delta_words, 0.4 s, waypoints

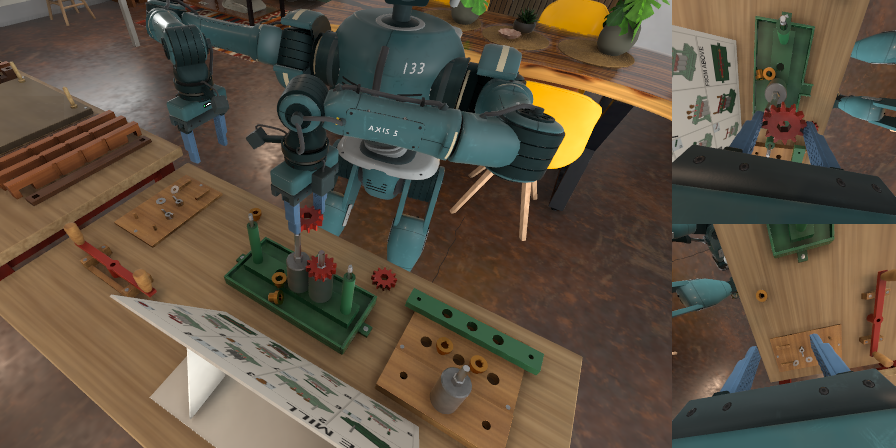R -252 460 663, -1 100 -1, -52 -1 -85, 70. L -30 448 454, 1 100 0, 60 0 80, 56. Base. Camera 1475, 3 72 70, 100 -5 0

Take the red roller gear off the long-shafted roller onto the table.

R up 1 L right 75 down 44 away 49 tipleft 1 close 10 B500500500
